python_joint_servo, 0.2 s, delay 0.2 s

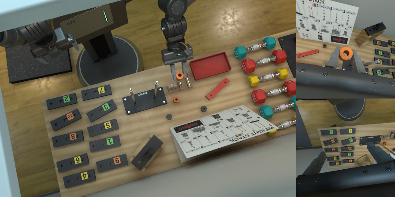R joints 156 23 -88 116 -84 67 -172, 287 -135 492, 0 0 -100, 0 100 0, 110. L joints 139 45 -107 135 -70 -7 -10, 516 243 371, 69 -13 -71, -19 -98 0, 31. Torso joints 696. Base. Camera 703 11 1311, -16 8 -98, 42 91 0
right.servo_j([2.728, 0.399, -1.544, 2.026, -1.462, 1.164, -2.996])
right.gripper.move(0.110)
left.servo_j([2.434, 0.782, -1.873, 2.348, -1.224, -0.118, -0.178])
left.gripper.move(0.031)
torso.move(0.696)
base.move(0.000, 0.000, 0.000)

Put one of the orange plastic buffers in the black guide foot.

right.servo_j([2.727, 0.401, -1.544, 2.027, -1.462, 1.163, -2.997])
left.servo_j([2.464, 0.575, -1.766, 2.287, -1.138, -0.013, -0.149])
left.gripper.move(0.000)
